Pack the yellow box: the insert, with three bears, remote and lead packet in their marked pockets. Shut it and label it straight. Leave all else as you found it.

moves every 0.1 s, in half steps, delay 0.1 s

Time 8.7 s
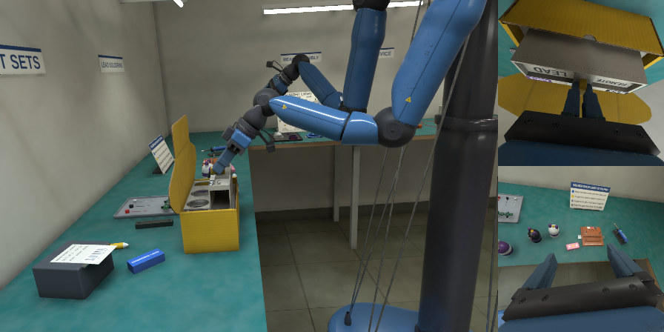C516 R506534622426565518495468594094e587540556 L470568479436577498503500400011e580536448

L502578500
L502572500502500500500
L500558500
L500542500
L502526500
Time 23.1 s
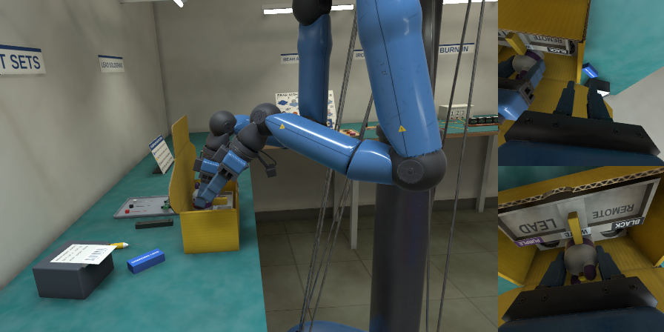C516 R457591479466594499503500400055e545548520 L467572445436576504495500400026e569544398

R502538500
R500528500
R500524500
R500524500
R500514500
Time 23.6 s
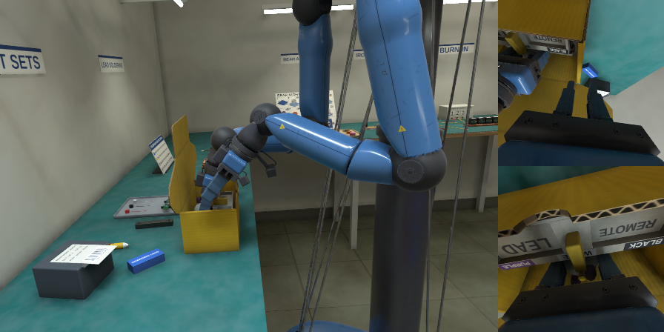C516 R457600479465594498503500400055e546548521 L467572444436576504495500400026e569544398

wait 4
R500498500
hold
hold
R498498500500500500510
R500498500500500500505
hold
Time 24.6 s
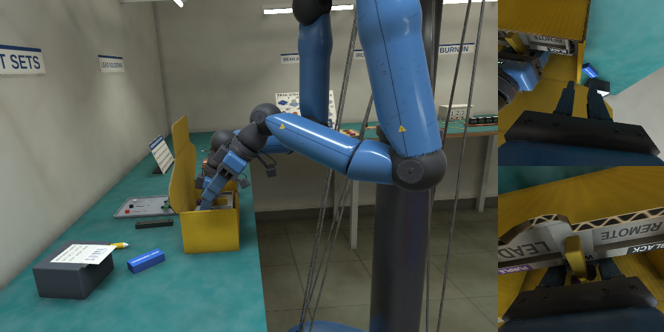C516 R457601479465594498503500400055e546548521 L467572445436576504495500400026e569544398

hold
R500500500
hold
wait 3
R508478501 L496500484494510497500
R516454500 L491500467487520491506
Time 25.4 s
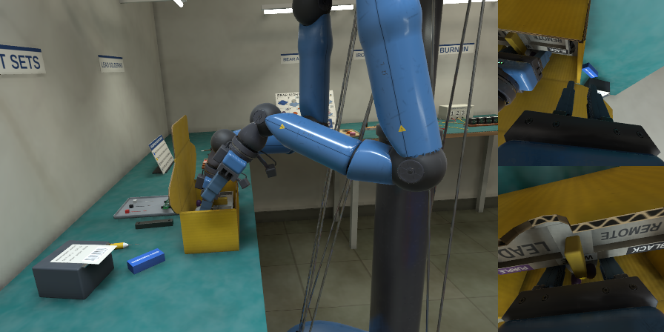C516 R457601479465594498503500400060e546548521 L467572445436576504495500400026e569544398

R522438500 L487498449480532486500
R524428502 L481498438476542482510
R527416505502502498500 L479498430474548481500
R528412515502504498500 L475498430476550480504
R519434548502514498500 L471502437478552480500
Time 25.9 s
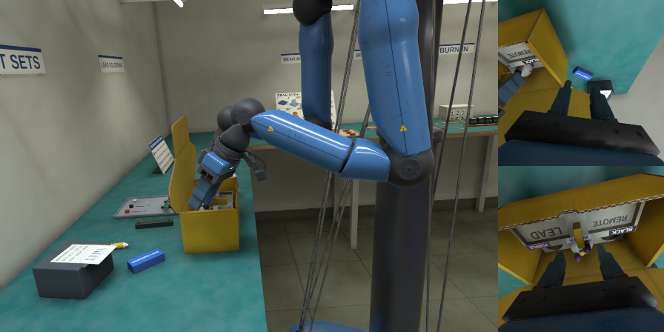C516 R463583479466594499503500400060e548548522 L463571430449585508461485409036e567546408

R511462583506524497500 L466504443478554482504
R505482602508528497500 L459504452482554482500
R503490610508530499500 L452506461484554484504
R501492610508532499500 L445510470486556485500
R501492608508532499500 L439512476488556485504
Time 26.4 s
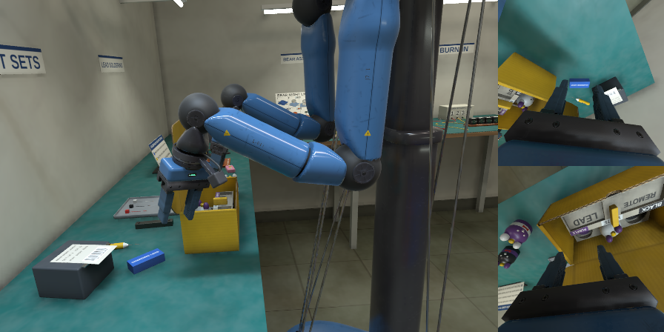C516 R467572501468594510482504402060e554547524 L452573415470594513419482444048e544548412

R501492610508532501500 L434512485492556485500
R501494610508530503500 L429516493494558484504
R501496610510530503500 L432518503499558486500
R499500611510532503500 L441520514501556488504
R499504611511530505500 L452524525503556490500
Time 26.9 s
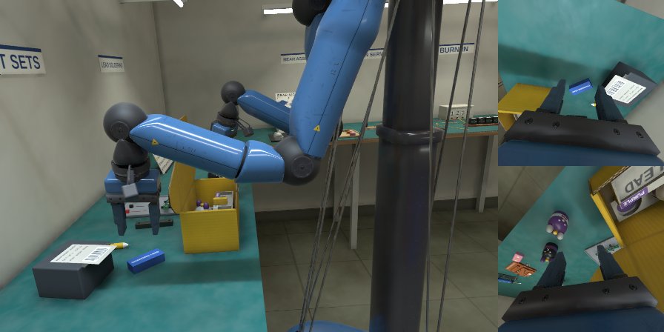C516 R467570531472593525454510412060e557547521 L434577412493598518400493496056e515541409

R501506610511530507500 L463528534505558489500
R503510610511530507500 L478530544509558489500
R501514610511530507500 L492532557511556491500
R501520608511528509500 L503534566513552491500
R501524608511528511500 L511534567515548492500
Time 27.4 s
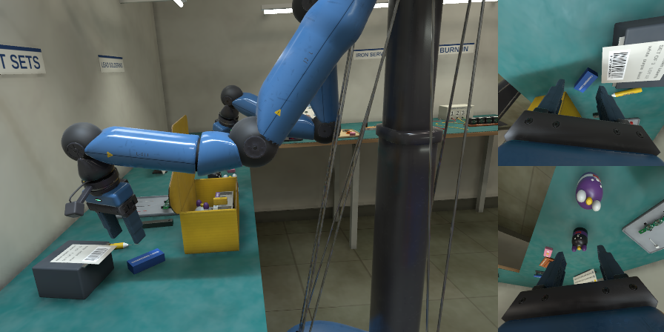C516 R468573561477589540431514429060e554547518 L425585423515596522413502550060e496532411

R501526606511528511500 L514526557514538495500
R503528604511526511500 L514518541508526497500
R503530604511526511500 L508508519504512498500
R503532604511526513500 L503502506
R501532604512526515500 L500500500
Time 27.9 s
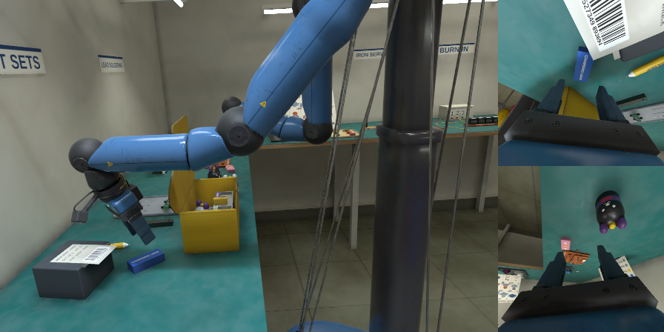C516 R468580590480582554414512451060e547548519 L428592436528593525433500574060e491528416

R501532602511524513500
R503532602511524513500
R502530598512522515500
R502524580509518513500
R502518554507512509500
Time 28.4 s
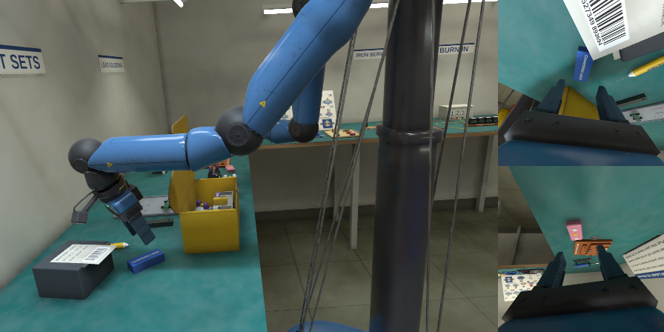C516 R469589618484573566404504473060e538547527 L428592436528593525433500574060e491528416

R501508528505506506500
hold
hold
R500500500
R500504502
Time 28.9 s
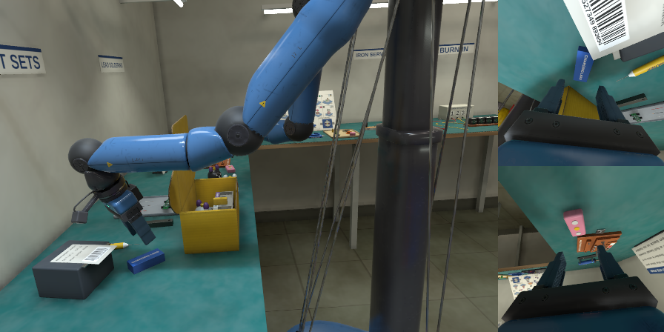C516 R469591626485571569402500478060e535547530 L428592436528593525433500574060e491528416

R499520506
R499538510500502500495
R499548510
R499552510500500498494
R501546508
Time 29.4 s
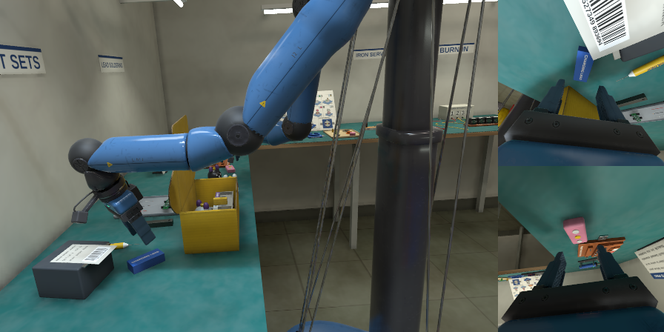C516 R469599628485571569402500479060e534546531 L428592436528593525433500574060e491528416

R501534506500500500494
R500520502
hold
hold
R500498500498500500494
